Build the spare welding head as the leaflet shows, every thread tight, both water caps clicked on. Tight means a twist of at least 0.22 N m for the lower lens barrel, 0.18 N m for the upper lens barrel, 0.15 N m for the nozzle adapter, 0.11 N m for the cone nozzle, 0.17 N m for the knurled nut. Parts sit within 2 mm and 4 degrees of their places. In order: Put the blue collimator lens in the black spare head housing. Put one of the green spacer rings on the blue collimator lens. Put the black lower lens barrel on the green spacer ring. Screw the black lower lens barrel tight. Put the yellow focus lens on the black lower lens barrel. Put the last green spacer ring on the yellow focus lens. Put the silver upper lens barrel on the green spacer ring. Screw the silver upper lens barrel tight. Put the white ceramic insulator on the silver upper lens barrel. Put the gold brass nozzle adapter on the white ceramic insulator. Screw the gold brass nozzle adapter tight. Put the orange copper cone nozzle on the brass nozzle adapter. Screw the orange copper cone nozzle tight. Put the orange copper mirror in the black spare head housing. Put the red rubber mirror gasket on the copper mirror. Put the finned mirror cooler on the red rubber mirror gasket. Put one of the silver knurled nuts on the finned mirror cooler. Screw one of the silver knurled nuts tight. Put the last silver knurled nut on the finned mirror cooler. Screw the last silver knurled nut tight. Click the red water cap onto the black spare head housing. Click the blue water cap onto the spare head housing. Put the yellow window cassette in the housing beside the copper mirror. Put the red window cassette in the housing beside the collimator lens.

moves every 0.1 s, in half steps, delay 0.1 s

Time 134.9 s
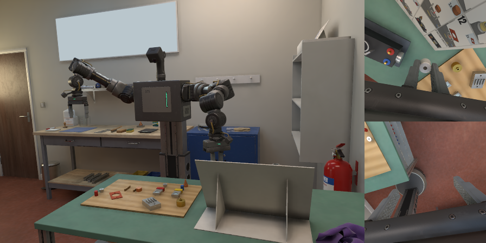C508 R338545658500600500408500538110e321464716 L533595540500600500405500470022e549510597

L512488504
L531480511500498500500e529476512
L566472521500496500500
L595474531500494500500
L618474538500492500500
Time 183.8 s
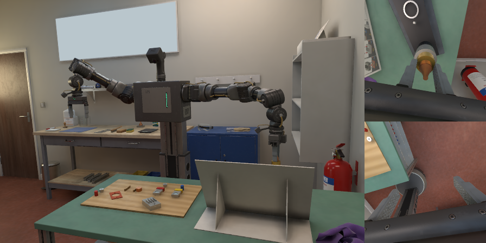C508 R338545658500600500408500538110e322465716 L606594563500600500542500591033e585514618

L498500501500482500500
hold
hold
hold
hold
L498500501500548500500
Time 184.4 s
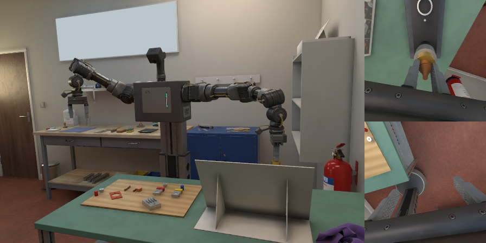C508 R338545658500600500408500538110e322465716 L606594563500600500521500598023e585514618

L498500501500596500500
L498500501500626500500
L498500501500630500500e500488500
Re500500500 L498500501500630500500
L498500501500630500500e497484499
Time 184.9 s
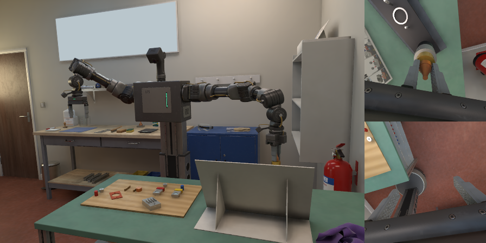C508 R338545658500600500408500538110e321464716 L606594563500600500580500559023e585513619

Re503508501 L500500500500628500500
L500500500500628500500e497480502
L500500500500628500500
L500498500500630500500
L500500500500630500500e499500498
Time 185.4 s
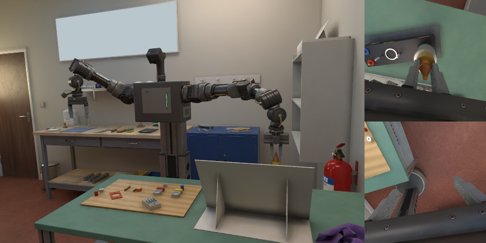C508 R338545658500600500408500538110e322465716 L606594563500600500590500456023e585510619

L500500500500630500500
L500500500500630500500e501504497
L500500500500630500500
L500500500500630500500e503504501
L500500500500628500500
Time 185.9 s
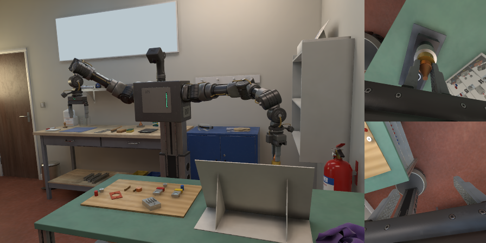C508 R338545658500600500408500538110e321465716 L606594563500600500503500400022e585509618

L500500500500628500500
L500500500500628500500e506498501
L500500500498630501500
L500500500498628501500e501506502
L500500500500628500500
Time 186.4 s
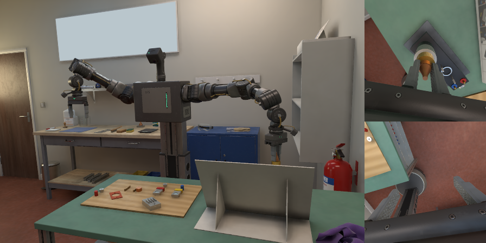C508 R338545658500600500408500538110e322465716 L606594563500600500413500451022e585509619

L500500500500630500500e503504501
L500500500500630500500
L500500500498630501500
L500500500500630500500e497498499
L500500500500624500500
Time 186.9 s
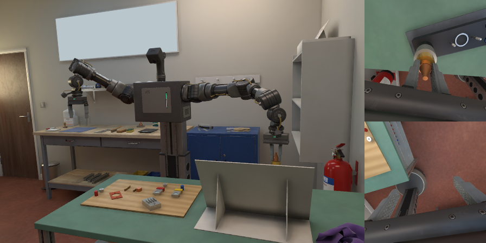C508 R338545658500600500408500538110e322465716 L606594563500600500416500554022e585509619

L500500500500588500500
L500498500500546500511
L500498500500516500500
hold
L500500500
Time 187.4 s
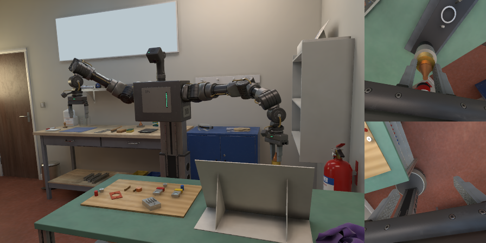C508 R338545658500600500408500538110e321465716 L606594563500600500464500593033e585508619

L500500500500492500500
L500500500500450500500
L500500500500406500500
L498500501500378500500
L500500500500372500500
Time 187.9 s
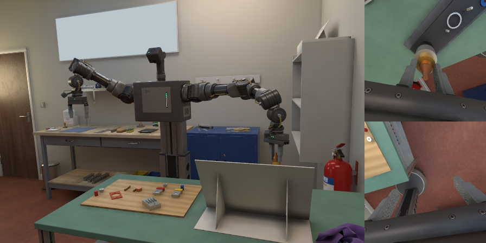C508 R338545658500600500408500538110e321465716 L606594563500600500438500579033e585510619

L500500500500370500500
L500500500500370500500
L498500501500370500500
L499500503500370500500
L500500500500370500500e502502499
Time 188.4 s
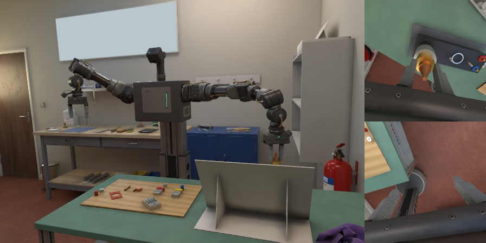C508 R338545658500600500408500538110e321465716 L606594563500600500402500482033e585513618

L500498500500370500500
L500498500500372500500
L500500500500370500500e503498501
L500500500500368500500
L498500501500370500500
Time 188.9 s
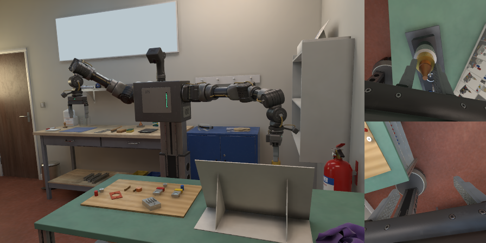C508 R338545658500600500408500538110e322465716 L606594563500600500471500404033e585514618

L498500501500370500500e501500502
L500500500500372500500
L500498500500370500500e500494500
L501500502500370500500
L500500500500370500500e497498499
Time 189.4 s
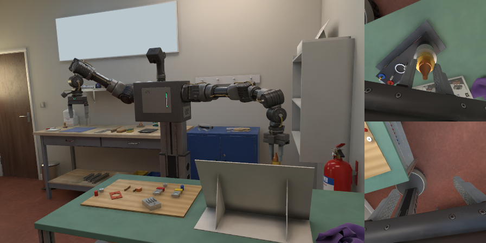C508 R338545658500600500408500538110e322465716 L606594563500600500572500430033e585513618

L501500502501370502500
L499498498500370500500e499496496
L500500500500370500500
L498500501500372500500e504496502
L499500503500370500500
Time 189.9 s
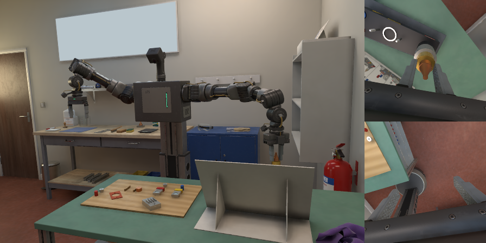C508 R338545658500600500408500538110e321465716 L606594563500600500595500532033e585513618

L500498500500370500500
L500500500500378500466
L500500500500412500500
L500500500500450500500
L500500500498480501500
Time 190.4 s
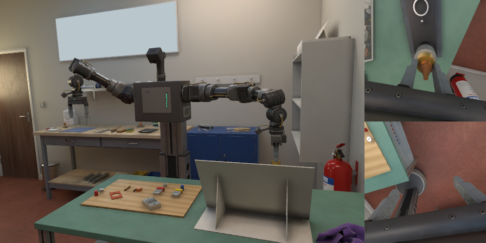C508 R338545658500600500408500538110e321465716 L606594563500600500524500597024e584515618

hold
L500500500500500500500
hold
hold
hold
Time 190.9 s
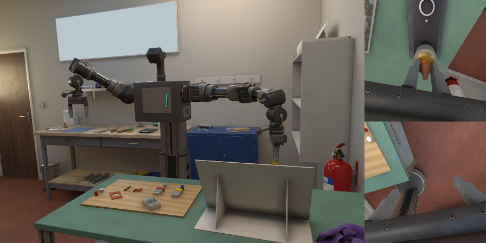C508 R338545658500600500408500538110e321465716 L606594563500600500516500599023e584515618

hold
L500500500500548500500
L500500500500598500500
L500500500500628500500
L500500500500630500500e504484502
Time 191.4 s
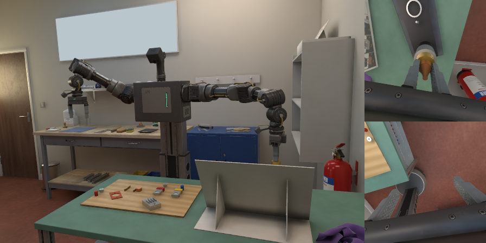C508 R338545658500600500408500538110e321465716 L606594563500600500553500585023e585515618

L500500500500630500500
L500500500500630500500
L500500500500630500500
L500500500500630500500
L500500500500628500500
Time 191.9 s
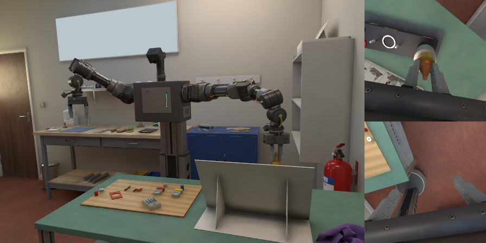C508 R338545658500600500408500538110e322465716 L606594563500600500600500492023e585512618

L500500500500630500500
L500500500500630500500
L500500500500630500500
L500500500500632500500
L500500500500630500500e500500500
